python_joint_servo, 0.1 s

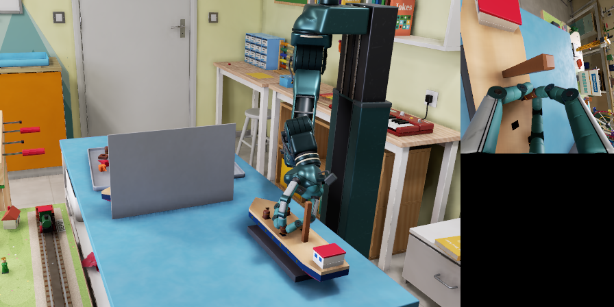R joints -67 39 90 20 -91 78, 337 577 93, 58 50 -65, 81 -45 38, 8, tips 0 -17 152, 5 3 147, -13 8 151. Torso joints 541. Base. Camera 690 1544 624, -21 -92 -34, -98 21 3
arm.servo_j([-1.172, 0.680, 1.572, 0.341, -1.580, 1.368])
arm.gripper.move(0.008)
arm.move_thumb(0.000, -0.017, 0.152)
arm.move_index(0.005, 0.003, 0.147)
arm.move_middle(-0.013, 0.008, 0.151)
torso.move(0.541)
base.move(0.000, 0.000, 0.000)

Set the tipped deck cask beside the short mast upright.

arm.servo_j([-1.220, 0.556, 1.682, 0.224, -1.391, 1.348])
arm.gripper.move(0.000)
arm.move_thumb(0.000, -0.006, 0.147)
arm.move_index(0.002, 0.001, 0.145)
arm.move_middle(-0.001, 0.000, 0.144)
